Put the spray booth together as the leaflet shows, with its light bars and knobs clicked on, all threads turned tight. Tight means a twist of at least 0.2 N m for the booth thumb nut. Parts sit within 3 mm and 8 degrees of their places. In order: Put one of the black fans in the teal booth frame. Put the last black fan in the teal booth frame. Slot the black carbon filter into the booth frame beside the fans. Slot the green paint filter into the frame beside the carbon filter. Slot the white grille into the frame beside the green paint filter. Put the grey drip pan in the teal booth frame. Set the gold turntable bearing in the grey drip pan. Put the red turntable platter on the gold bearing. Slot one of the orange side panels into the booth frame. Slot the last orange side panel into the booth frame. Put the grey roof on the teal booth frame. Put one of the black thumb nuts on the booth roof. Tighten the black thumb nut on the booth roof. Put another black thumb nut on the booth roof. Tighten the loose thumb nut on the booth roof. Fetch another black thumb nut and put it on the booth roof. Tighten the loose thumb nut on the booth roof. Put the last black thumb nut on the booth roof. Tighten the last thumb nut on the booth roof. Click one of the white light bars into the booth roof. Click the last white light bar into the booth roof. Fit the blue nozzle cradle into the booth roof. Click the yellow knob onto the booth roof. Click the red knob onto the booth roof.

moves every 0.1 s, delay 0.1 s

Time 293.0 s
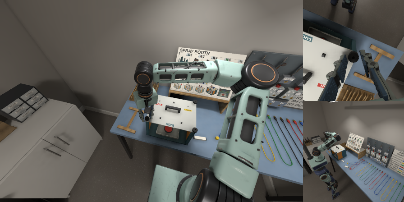C548 R493626334500600500408500461035e580554322 E515549

R501500500500501500478
hold
R500500500500505500500
R500500500500523500500
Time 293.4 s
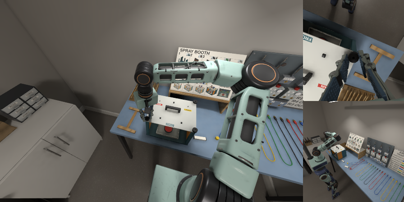C548 R493626334500600500407500462025e580553321 E515549

R500500500500542500500e498483493
R500500500500551500500
R500500500500554500500e495477489
R500500500500554499500
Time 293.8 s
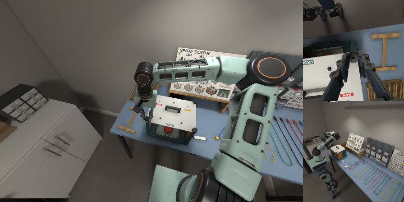C548 R493626334500600500403500524024e580547318 E515549

R500500500500554499500e492476488
R499500500500554499500
R499500500500554499500e489476486
R499500500500554499500
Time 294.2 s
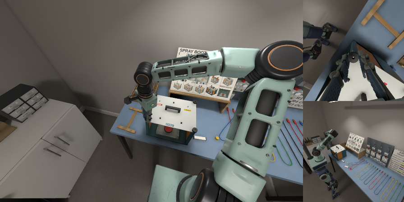C548 R493626334500600500452500588024e576536313 E515549

R499500501500554499500
R499500501500554500500e485476485
R499500501500553500500
R499500501500553500500e482478484
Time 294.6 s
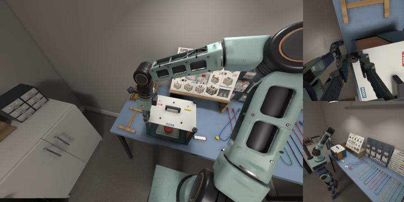C548 R493626334500600500531500595024e571526306 E515549

R499500501500554500500
R499500501500554500500e480481482
R499500501500554499500
R499500502500554499500
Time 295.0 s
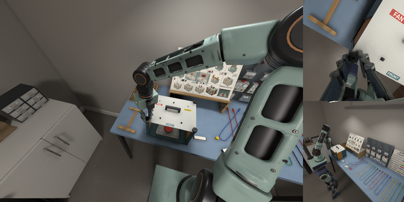C548 R493626334500600500591500542024e563516298 E515549

R500500502500554500500e479485484
R500500501501554500500
R500500501501554499500e480489485
R500500501501553499500
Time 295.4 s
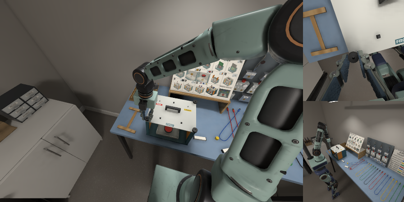C548 R493626334499600499593500462024e553509291 E515549

R500500501501553499500
R500500501500554499500e484494490
R501501501500554499500
R501501501500554499500
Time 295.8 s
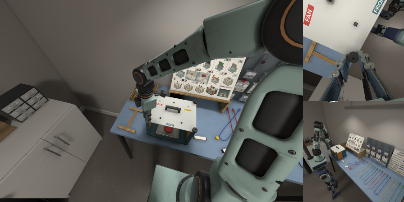C548 R493626334499600500535500406024e546506285 E515549

R501501501500553499500
R501501501500554499500e490498496
R501501501499550499500
R501501500499531499500
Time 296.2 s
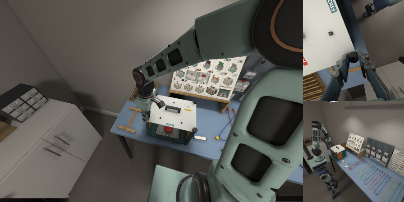C548 R493626334499600500456500410024e541504281 E515549

hold
hold
R501500500500500500500
hold
R501500500500500500511
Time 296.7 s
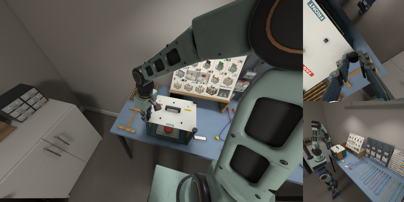C548 R493626334500600500441500419024e539504281 E515549

R501500500500499499500
R500500500500495500500
R499501500500477500500
R500501500500457500500
